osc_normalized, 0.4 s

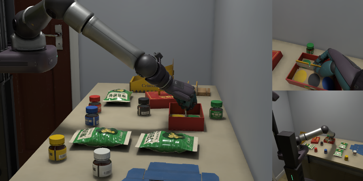R 678 -252 64, 18 46 -87, 97 -22 8, 0, tips 15 38 124, 24 51 126, 6 53 125, -10 42 56, -22 42 51. Base. Camera 472 -1603 458, 2 97 -24, 100 -2 0

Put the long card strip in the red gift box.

[0.003, -0.001, -0.110, -0.008, 0.037, 0.006, 1.00, 0.000, 0.000, 0.000, 0.000, 0.000, 0.000, 0.000, 0.000, 0.000, 0.000, 0.000, 0.000, 0.000, 0.000, 0.000, 0.000, 0.000, 0.000]
